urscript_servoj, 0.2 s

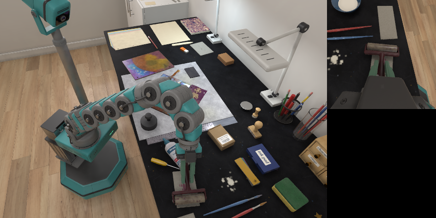R joints 18 16 -10 0 -11 38 51, 721 -121 809, 22 -40 -89, -85 -52 3, 18. Torso joints 210. Camera 772 -427 1513, -29 60 -75, 90 44 1
servoj([0.3174, 0.2826, -0.1775, 0.0035, -0.1881, 0.6665, 0.8974])
rq_move(196)
set_torso([0.210])

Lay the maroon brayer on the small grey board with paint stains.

servoj([0.2837, 0.2811, -0.1603, 0.0178, -0.2020, 0.6588, 0.8923])
rq_move(253)
